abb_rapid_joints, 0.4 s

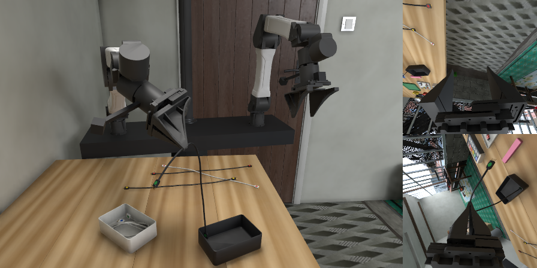R joints 12 52 38 32 56 -93, 710 -100 1051, 57 69 -45, -49 -15 -86, 1. L joints -5 4 95 59 89 10, 398 320 1002, 37 2 -93, -24 97 -7, 75. Camera 1192 -144 1249, -93 16 -34, 17 99 0
T_ROB_R: MoveAbsJ [12.2,52.3,38.2,32.4,56.4,-93.2], vmax, fine, tool0;
T_ROB_R: g_MoveTo 1.0;
T_ROB_L: MoveAbsJ [-5.1,3.8,95.2,59.3,89.2,9.6], vmax, fine, tool0;
T_ROB_L: g_MoveTo 75.0;

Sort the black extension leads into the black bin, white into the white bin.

T_ROB_R: MoveAbsJ [14.1,52.3,38.4,36.9,58.3,-75.0], vmax, fine, tool0;
T_ROB_R: g_MoveTo 0.0;
